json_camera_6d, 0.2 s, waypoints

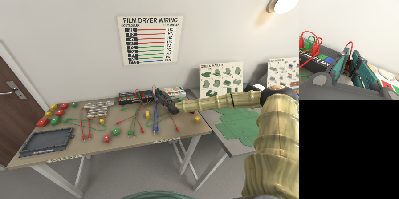R 64 -62 941, -45 -53 72, 90 -28 35, 13. Base. Head -17 38. Camera 610, 0 -79 -61
{"arm": {"position": [0.064, -0.062, 0.941], "rotation": [-0.012, -0.802, -0.597, 0.895, -0.275, 0.351], "gripper": 0.013}, "base": [0.000, 0.000, 0.000], "head": [-0.294, 0.662]}

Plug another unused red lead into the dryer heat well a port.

{"arm": {"position": [0.064, -0.062, 0.940], "rotation": [-0.012, -0.802, -0.597, 0.895, -0.275, 0.351], "gripper": 0.028}, "base": [0.000, 0.000, 0.000], "head": [-0.294, 0.662]}
